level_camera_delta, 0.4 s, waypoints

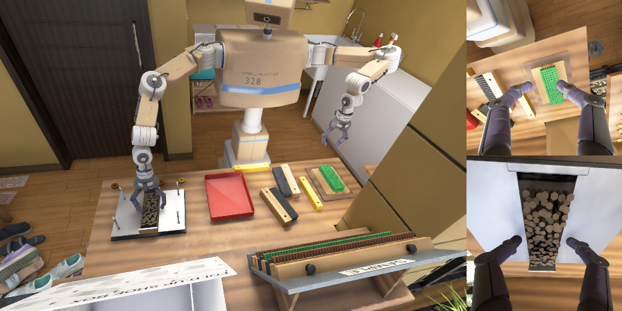R -268 839 574, 5 96 -29, 98 0 17, 75, tips 0 -46 146, 0 46 147. L 534 703 892, 0 100 0, 100 0 -3, 40, tips 0 29 146, 0 -28 146. Base. Camera 1689, 6 68 73, 100 -8 0

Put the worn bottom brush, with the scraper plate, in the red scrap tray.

R500500500500500500485t500509500i500492500 L500500500500499500501t500500500i500500500 B500500500
